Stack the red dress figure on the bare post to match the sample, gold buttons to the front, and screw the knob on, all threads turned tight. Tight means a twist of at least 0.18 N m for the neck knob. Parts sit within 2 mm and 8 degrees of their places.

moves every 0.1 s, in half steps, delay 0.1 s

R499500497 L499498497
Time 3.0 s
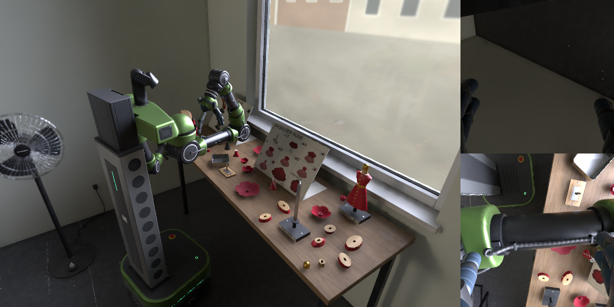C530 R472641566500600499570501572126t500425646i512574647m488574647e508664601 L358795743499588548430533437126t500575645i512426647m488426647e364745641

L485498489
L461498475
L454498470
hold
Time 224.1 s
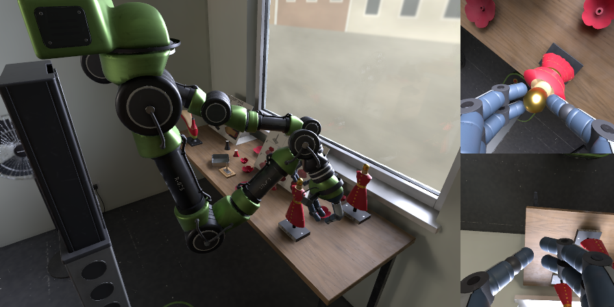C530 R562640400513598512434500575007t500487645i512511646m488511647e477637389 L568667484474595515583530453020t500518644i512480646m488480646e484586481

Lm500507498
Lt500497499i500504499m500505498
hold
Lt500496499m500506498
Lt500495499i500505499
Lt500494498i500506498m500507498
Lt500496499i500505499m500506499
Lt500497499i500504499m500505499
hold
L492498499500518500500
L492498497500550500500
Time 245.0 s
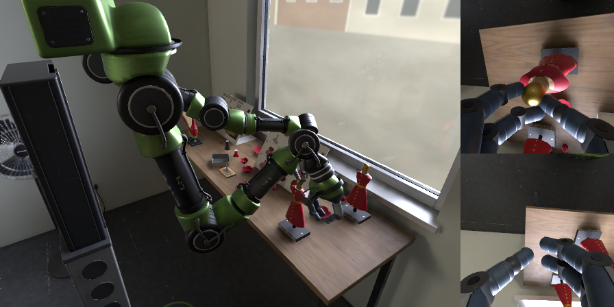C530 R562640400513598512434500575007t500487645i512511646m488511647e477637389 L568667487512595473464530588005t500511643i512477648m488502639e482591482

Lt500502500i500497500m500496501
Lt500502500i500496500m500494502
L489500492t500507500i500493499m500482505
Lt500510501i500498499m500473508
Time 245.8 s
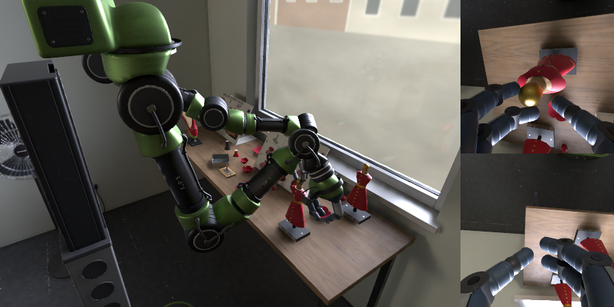C530 R562640401513599511434500575007t500487645i512511646m488511647e477637389 L567667488512595473464530588025t500525645i512472647m488495639e481592482

Lt500489501m500490508
Lt500489500i500503499m500492507
Lt500494500m500492507
Lt500497499i500503500m500490506
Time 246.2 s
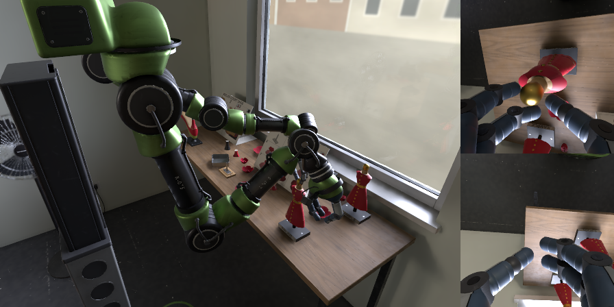C530 R562640401513598512434500575007t500487645i512511646m488511647e477637389 L567666487512595473464530588013t500516646i512473647m488499640e481591482

Lt500489495i500511497m500495503
Lt500480490i500518495m500502500
Lt500475486i500521493m500506498
Li500518494
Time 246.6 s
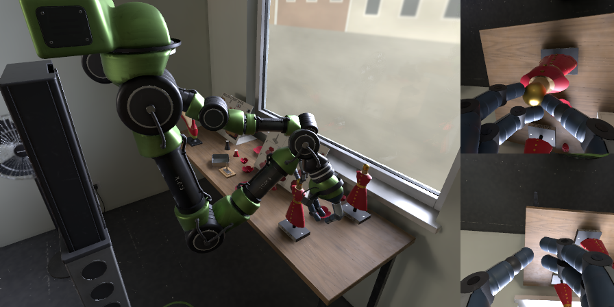C530 R562640400513598512434500575007t500487645i512511646m488511647e477637389 L568666487512595473464530589006t500512644i512478646m488501640e481591482

Lt500476487i500519493m500505498
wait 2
Lt500488494i500510497m500502499
Lt500501500i500501500m500500501
L490502488500500502500t500502500i500499500m500498500
Lt500502500i500497500m500496500
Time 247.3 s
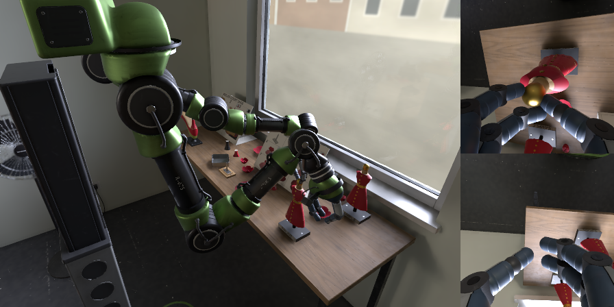C530 R562640400513598512434500575007t500487645i512511646m488511647e477637389 L568666487512595472465530589004t500512644i512478646m488504640e481592482

Lt500502500i500496500m500494501
Lt500508500i500491500m500481505
Lt500514501i500490501m500467508
Lt500514501i500494501m500459509
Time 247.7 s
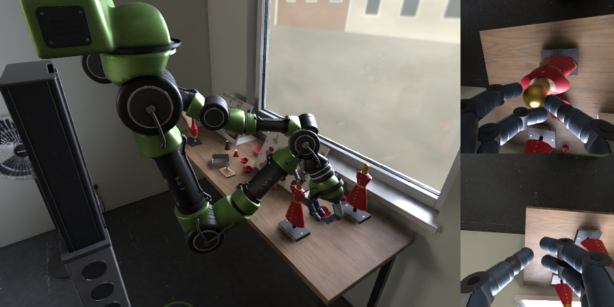C530 R562640400513598512434500575007t500487645i512511646m488511647e477637389 L568667486512595473464530589011t500517644i512474646m488504637e482591482

Lt500508501i500499501m500455509
Lt500502500i500503500m500453507
Li500504500m500450507
L495496477i500504500m500448506
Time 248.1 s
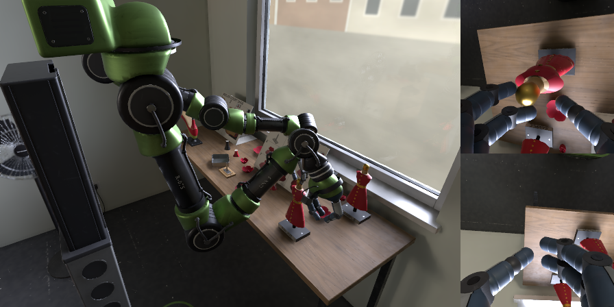C530 R562640401513599511434500575007t500487645i512511646m488511647e477637389 L567667489512596473463530588033t500530645i512468647m488492639e481591482

Li500506499m500444504
L496496475i500507499m500441503
Li500508499m500439503
Li500503500m500488501
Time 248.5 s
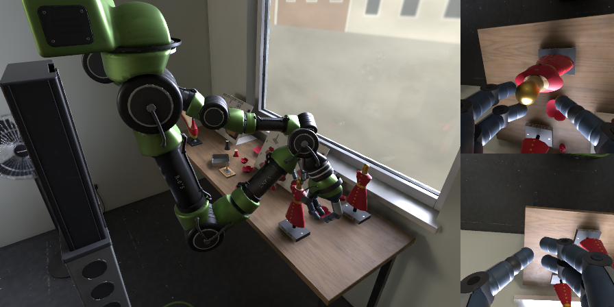C530 R562640401513599511434500575007t500487645i512511646m488511647e477637389 L567666487512595472464530588046t500529645i512470647m488461647e482591482

Li500499500m500526502
Lm500534502
Lm500525500
Lm500513499
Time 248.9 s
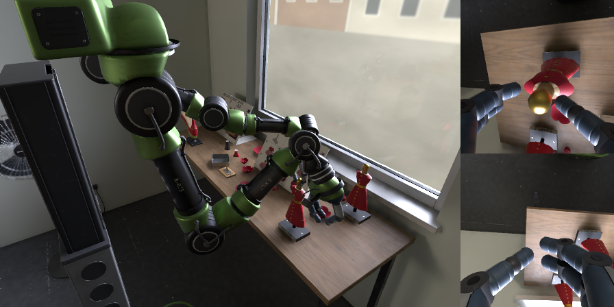C530 R562640399513598512434500575007t500487645i512511646m488511647e477637389 L567667485511595472464530589046t500529645i512473646m488459648e482591481

hold
hold
hold
hold
